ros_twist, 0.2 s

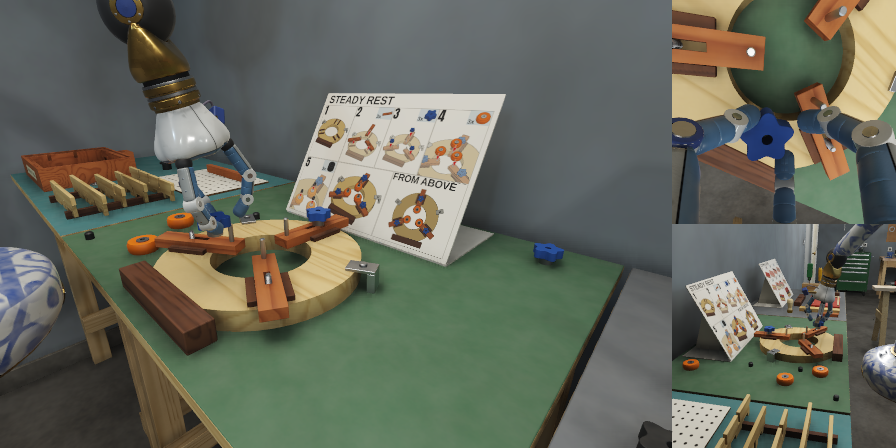R 412 -137 116, 24 -5 -97, 14 -99 9, 37, tips 0 -30 147, 19 10 145, -25 15 147. Base. Camera 188 -589 279, 66 67 -35, 71 -70 -1

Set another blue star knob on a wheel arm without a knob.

twist: {linear: {x: 0.024, y: -0.235, z: -0.006}, angular: {x: -0.02, y: -0.04, z: -0.45}}
gripper: {position: 0.022}
thumb: {thumb_x: 0.000, thumb_y: 0.000, thumb_z: 0.000}
index: {index_x: 0.000, index_y: 0.000, index_z: 0.000}
middle: {middle_x: 0.000, middle_y: 0.000, middle_z: 0.000}
cmd_vel: {linear: {x: 0.000, y: 0.000}, angular: {z: 0.00}}
